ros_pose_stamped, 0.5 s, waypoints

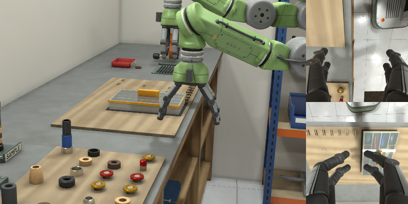R 531 -125 971, 1 1 -100, 7 100 1, 32, tips 19 -24 146, 18 24 147, -18 24 147, -18 -24 147. L 452 256 870, 0 0 -100, -99 10 0, 126, tips 18 74 147, 18 -74 147, -18 -74 146, -18 74 147. Base. Camera 428 1561 1262, 9 -96 -26, -99 -10 3
right_pose: {position: {x: 0.5308, y: -0.1247, z: 0.9706}, orientation: {x: 0.035, y: 0.999, z: 0.003, w: 0.004}}
right_gripper: {position: 0.0317}
right_thumb: {thumb_x: 0.0186, thumb_y: -0.0240, thumb_z: 0.1464}
right_index: {index_x: 0.0184, index_y: 0.0237, index_z: 0.1466}
right_middle: {middle_x: -0.0184, middle_y: 0.0238, middle_z: 0.1467}
right_ring: {ring_x: -0.0184, ring_y: -0.0240, ring_z: 0.1467}
left_pose: {position: {x: 0.4518, y: 0.2556, z: 0.8705}, orientation: {x: 0.670, y: -0.743, z: 0.000, w: 0.001}}
left_gripper: {position: 0.1261}
left_thumb: {thumb_x: 0.0184, thumb_y: 0.0738, thumb_z: 0.1466}
left_index: {index_x: 0.0184, index_y: -0.0739, index_z: 0.1466}
left_middle: {middle_x: -0.0184, middle_y: -0.0740, middle_z: 0.1465}
left_ring: {ring_x: -0.0184, ring_y: 0.0743, ring_z: 0.1467}
base: {forward: 0.0000, left: 0.0000, turn_left: 0.000}

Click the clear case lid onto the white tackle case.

finished: true
